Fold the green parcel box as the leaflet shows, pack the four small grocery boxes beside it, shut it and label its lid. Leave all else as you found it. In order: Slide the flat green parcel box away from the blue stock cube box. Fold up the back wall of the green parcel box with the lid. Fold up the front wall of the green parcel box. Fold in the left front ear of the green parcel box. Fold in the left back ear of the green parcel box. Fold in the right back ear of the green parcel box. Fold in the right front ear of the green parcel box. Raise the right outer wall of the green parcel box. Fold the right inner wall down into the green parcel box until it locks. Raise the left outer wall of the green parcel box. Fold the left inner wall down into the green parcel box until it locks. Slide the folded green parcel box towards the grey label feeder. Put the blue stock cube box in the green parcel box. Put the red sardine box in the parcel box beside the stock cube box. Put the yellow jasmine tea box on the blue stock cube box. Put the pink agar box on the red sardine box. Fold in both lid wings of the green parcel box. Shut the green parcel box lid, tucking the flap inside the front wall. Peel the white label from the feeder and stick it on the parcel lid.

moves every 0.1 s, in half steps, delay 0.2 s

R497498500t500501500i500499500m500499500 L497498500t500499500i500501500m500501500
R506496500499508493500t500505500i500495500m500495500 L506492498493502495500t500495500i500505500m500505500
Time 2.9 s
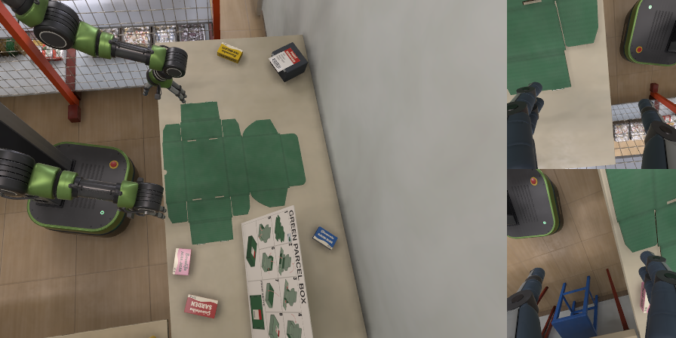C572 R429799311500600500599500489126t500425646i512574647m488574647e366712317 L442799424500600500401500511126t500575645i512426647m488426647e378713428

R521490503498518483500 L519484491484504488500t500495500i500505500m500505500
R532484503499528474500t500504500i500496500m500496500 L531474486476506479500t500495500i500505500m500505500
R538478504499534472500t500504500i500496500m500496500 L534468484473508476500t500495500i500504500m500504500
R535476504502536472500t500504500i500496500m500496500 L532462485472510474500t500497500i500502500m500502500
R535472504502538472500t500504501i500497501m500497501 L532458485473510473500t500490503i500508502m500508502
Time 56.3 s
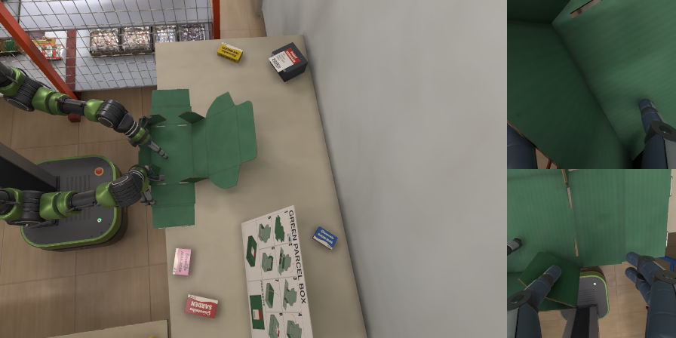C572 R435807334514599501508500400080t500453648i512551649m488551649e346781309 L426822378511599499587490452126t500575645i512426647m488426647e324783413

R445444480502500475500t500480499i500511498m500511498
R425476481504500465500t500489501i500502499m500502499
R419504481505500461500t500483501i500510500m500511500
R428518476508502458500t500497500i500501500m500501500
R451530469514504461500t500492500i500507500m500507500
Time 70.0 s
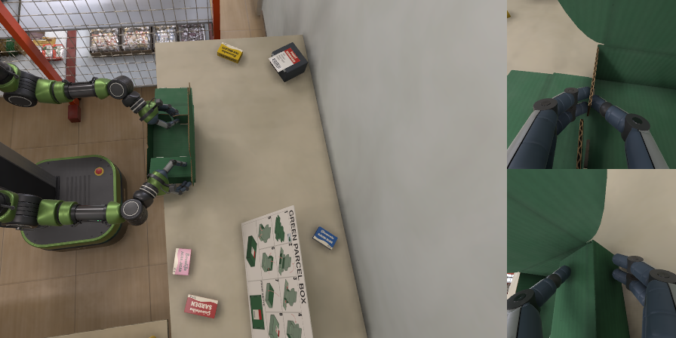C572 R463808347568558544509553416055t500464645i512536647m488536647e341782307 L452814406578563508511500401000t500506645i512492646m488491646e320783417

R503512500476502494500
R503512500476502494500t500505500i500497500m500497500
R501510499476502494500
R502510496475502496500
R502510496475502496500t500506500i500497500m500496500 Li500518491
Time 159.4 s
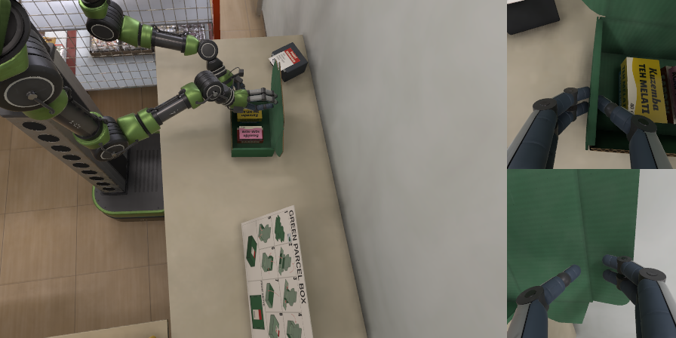C572 R540761398599517504517401501029t500476645i512523647m488523646e414735350 L516809435557582502504500400003t500512645i512492646m488492646e402736455

R499498499
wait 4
R456490493503500500500t500496500i500503500m500503500 Lt500487495i500511495m500511495
R420482482506500500500i500504500m500504500 Lt500499500i500501500m500501500
R407482467517498507500t500494500i500506500m500506500 L496498498t500501500i500499500m500499500
R426486453528498510500t500497500i500504500m500504500 Lt500502500i500498500m500498500
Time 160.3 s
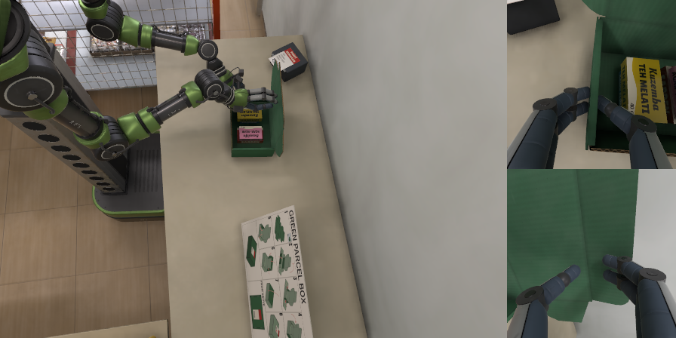C572 R539761398598518503518402500031t500475646i512524647m488523647e414736350 L516809435557582502504500400004t500512645i512492646m488491646e402736455

R454494445537498515500t500497500i500503500m500503500 Lt500503499i500497499m500497499
R475500445541498517500 Lt500507499i500491499m500491499
R486502445544498517500 Lt500507500i500491500m500491500
R489502446543498515500 L497494500t500504501i500494501m500494501
R489502446543498515500 L482472500t500504501i500494501m500494501
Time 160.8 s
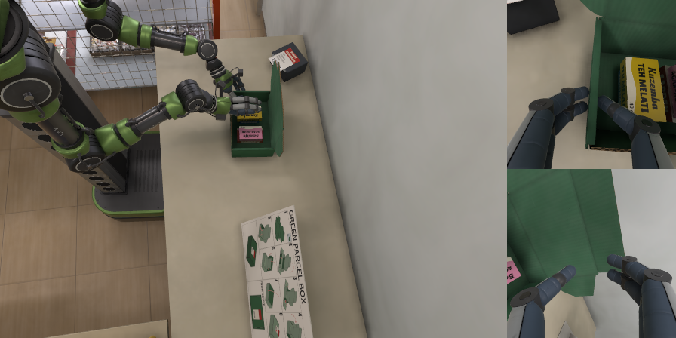C572 R524759389596525509526405482042t500470646i512529647m488529647e399736341 L516809434558582502503500400013t500517645i512487646m488487646e402736455

R492502446541498517500 L465446499t500504500i500494500m500494500
R496506445543500518500 L460424503500504497500t500505500i500494500m500494500
R502510445541502519500 L470418511499508493500t500503500i500497500m500497500
R510514445541502522500 L494426521497516487500t500505500i500495500m500495500
R516516446540502524500 L518440529495520483500
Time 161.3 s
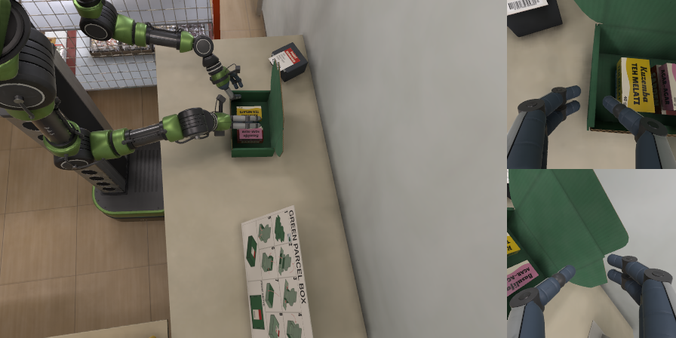C572 R523760377593533519538420454043t500469646i512530647m488529647e393735342 L512802434558582501503500400031t500525645i512476647m488476647e395736455

R522518446540504524500 L538452533493524480500t500504500i500496500m500496500
R523518445540504524500 L545458535494526478500
R523520445538504525500 L546460537494526478500
R522518443538504525500 L543460537494526478500
R522518446538504525500 L543460537494526478500
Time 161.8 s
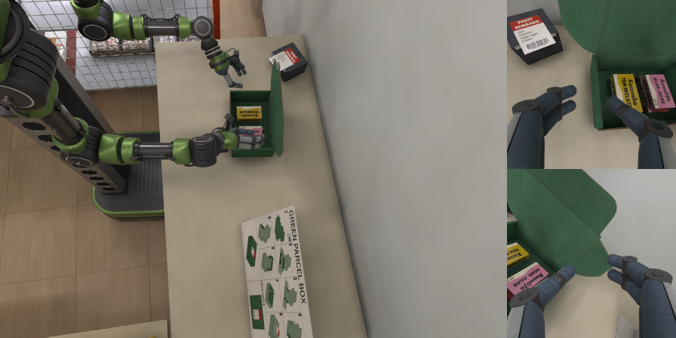C572 R526764366587541528548445432043t500469646i512530647m488529647e400736345 L516789440566574490488497401042t500530645i512471647m488471647e396736454

R523520450538504525500 L545462535494526478500
R525522462537506526500 L546462537494526478500
R528524475537506526500 L546462537494526478500
R530528492535508528500 L546460537494526478500
R529528506532506527500 L542462535493524480500
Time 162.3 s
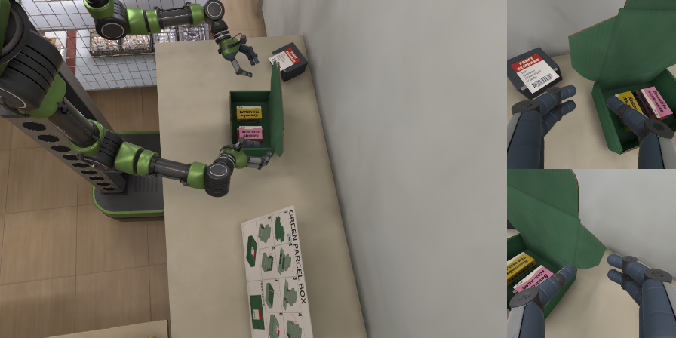C572 R531768355579547539554476419043t500469646i512530647m488529647e413736342 L526780447574562473468496405043t500531645i512471647m488471647e407736457

R519520510523506520500 L530472524495518486500
hold
R500502503
R497498500
hold
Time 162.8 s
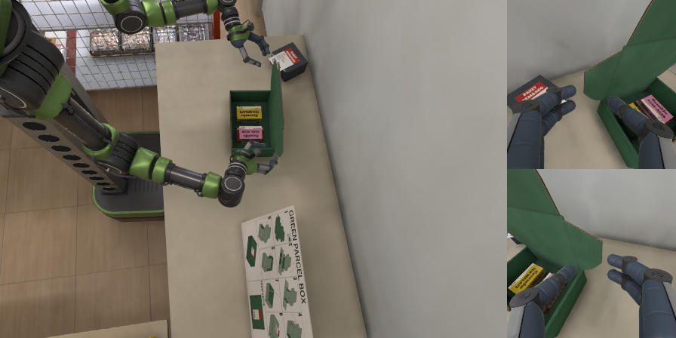C572 R537774355573551546552503414043t500469646i512530647m488529647e423734339 L534774453576551459453497412043t500531645i512471647m488471647e419734462

R500500500499498499500t500501500 L500500500i500501500m500501500
R514504501500494497500t500505499i500496499m500496499 L511506498500504497500t500495499i500504499m500504499
R528510505500488494500t500502500i500498500m500498500 L524510494500510494500t500498500i500501500m500501500
R539514508501484492500t500506498i500495499m500495499 L536514492501514492500t500494499i500505499m500505499
R541516510501482489500t500502500i500497500m500497500 L539516490499516490500t500498500i500502500m500502500
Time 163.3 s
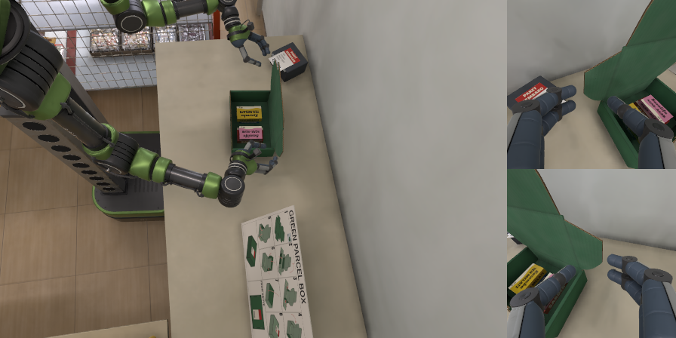C572 R537774355573551546553502415041t500471645i512529646m488529646e424734339 L534774453576551458453498412041t500530645i512472647m488472647e420734462

R536514511501482492500t500503500i500498500m500498500 L535514488501514492500t500497500i500503500m500503500
R530510513501486492500t500500501i500499501 L526510485501512492500t500501500i500499500m500499500
R520506520500490494500t500504499i500497499m500497499 L517504480t500495499i500504499m500504499
R508502525t500499500i500500501m500500501 L509500476500504497500t500500501i500500501m500500501
R500498518 L501500480t500501501i500500501m500500501
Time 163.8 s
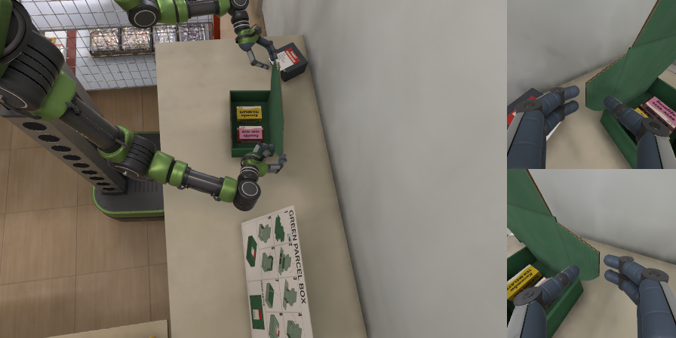C572 R546777357570546555562499422033t500475645i512525646m488525646e437730336 L542777451574546451444501417033t500525645i512475646m488475646e431731465

Rt500498501i500501501m500501501
R497498503
Rt500503501i500495500 Lt500496500i500505500m500505500
Rt500505500i500494499 Lt500495500i500506500m500506500
Rt500505500i500494500 Lt500495500i500506500m500501500
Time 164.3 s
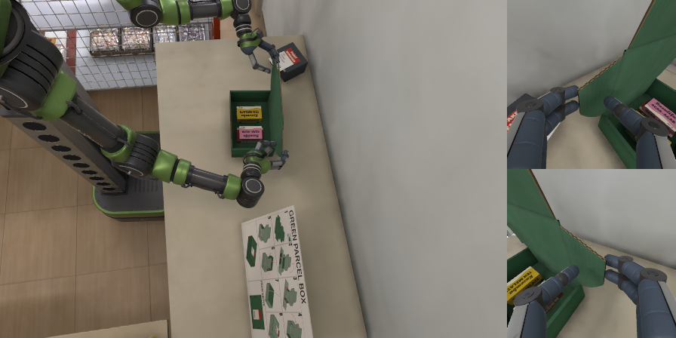C572 R547777361569545557564498423034t500474645i512525647m488525647e439730336 L543777447573545449443502418033t500526646i512475647m488475647e433730465

Rt500506500i500494500 Lt500495500i500506500
Rt500505500i500495500 Lt500495500i500506499
Rt500505500i500494500 Lt500495500i500506500
Rt500505500i500494500 Lt500495500i500506500
Rt500505500i500494500 Lt500495500i500506500
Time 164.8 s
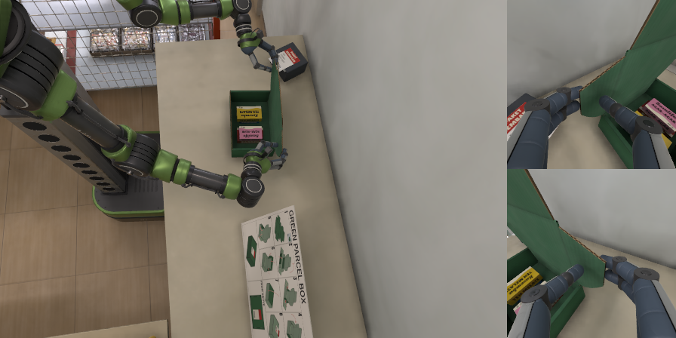C572 R547777361569545557564498423022t500482646i512517647m488525647e439729336 L544778447573545449443502418021t500518646i512484647m488477647e433730465

Rt500505500i500494500 Lt500495500i500506500
Rt500505500i500494500 Lt500495500i500506500
Rt500503499i500497499m500497499 Lt500495500i500501499
Rt500508496i500493496m500492498 Lt500495497i500506497m500506498
Rt500514493i500489494m500488497 Lt500490494i500511495m500510497
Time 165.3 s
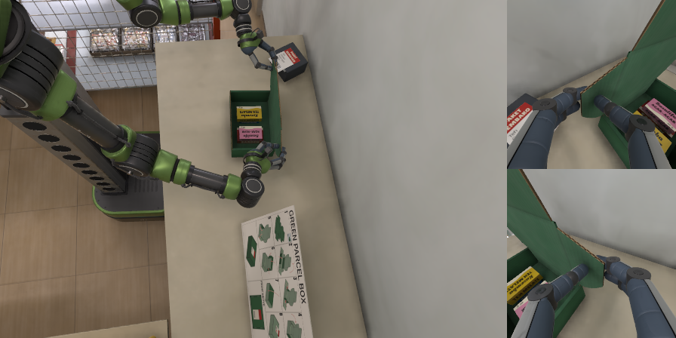C572 R547777361569545557564498423013t500487646i512510648m488525647e439729336 L544778447573545449443502418011t500512646i512490648m488477647e433730465

Rt500515492i500488494m500489497 Lt500486492i500515493m500513496
R496498501500504500500i500487494 L494498500500498500500
R480500504499516501500t500512495 L479500494501484501500i500514494
R461504510497530505500t500511496i500486494 L462502488503470503500
R449504518497542505500t500510496 L452502479502458506500i500513494
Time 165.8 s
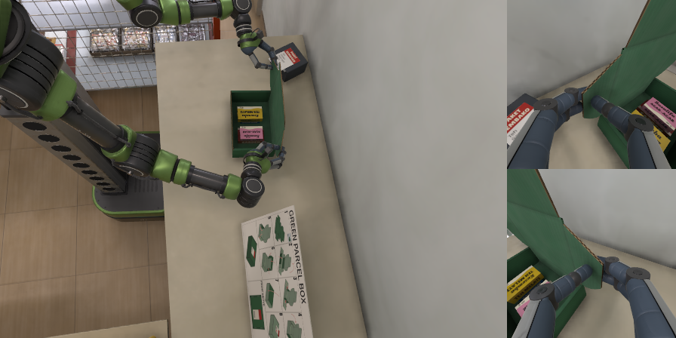C572 R547778361569545557564498423003t500493643i512508646m488518645e439730336 L543778447573545449442501418003t500508643i512492647m488483645e433730465

R447504525498546507500 L451502472501454507500
R454502533498548507500i500486494m500491497 L458502465501454507500
R461500537498548507500 L466500458501454507500
R465500545498548507500i500485494 L472500453501454507500t500492497i500514493m500508497
R469500552501546507500i500485493m500494498 L474500446500454506500
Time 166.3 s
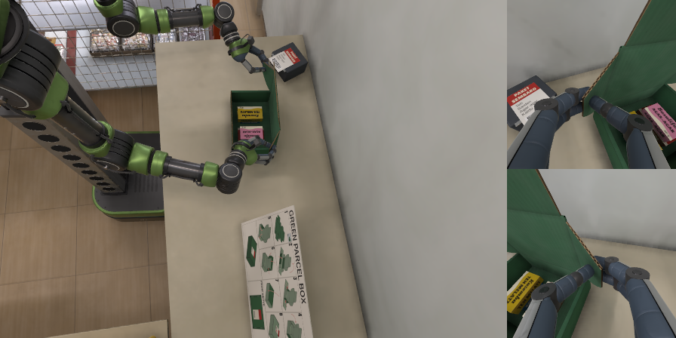C572 R539778364580549536541499409000t500495643i512508646m488517645e418735342 L536778444582549471466501406000t500505642i512493646m488484645e413735458

R476500561501544507500i500484493m500496499 L482500438498458507500
R482502567501538504500t500508497i500483492 L488500433498462504500t500493497i500516492m500505498
R471514552502524493500 L479512446499476493500m500503499
R457530530501512480500t500508496i500483492m500498499 L462528467500488479500m500501500
R444546512502502472500 L447544485500498470500
